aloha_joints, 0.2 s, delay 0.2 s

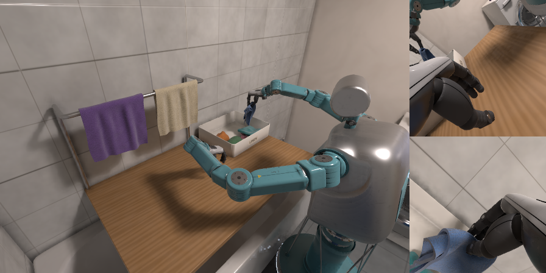R joints 110 31 -79 82 50 -70 54, 726 -163 238, 31 0 -95, 95 0 31, 6, tips 10 31 126, 22 51 126, 4 54 127. L joints 88 56 -65 68 127 -90 -81, 545 315 103, -2 -23 -97, 6 97 -23, 36, tips 15 -21 124, 21 -72 125, 4 -72 125. Torso joints 186. Base. Camera -23 921 762, 64 -57 -51, -67 -74 -1
[1.530, 0.982, -1.133, 1.193, 2.218, -1.574, -1.408, 0.38, 0.015, -0.021, 0.124, 0.021, -0.072, 0.125, 0.004, -0.072, 0.125, 1.928, 0.537, -1.382, 1.425, 0.873, -1.223, 0.946, 0.06, 0.010, 0.031, 0.126, 0.022, 0.051, 0.126, 0.004, 0.054, 0.127, 0.186, 0.000, 0.000, 0.000]

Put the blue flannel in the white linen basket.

[1.529, 0.982, -1.132, 1.193, 2.219, -1.574, -1.408, 0.38, 0.015, -0.021, 0.124, 0.021, -0.072, 0.125, 0.004, -0.072, 0.125, 1.854, 0.486, -1.397, 1.286, 0.769, -1.077, 0.941, 0.00, 0.016, 0.048, 0.122, 0.020, 0.043, 0.123, 0.005, 0.046, 0.124, 0.186, 0.000, 0.000, 0.000]
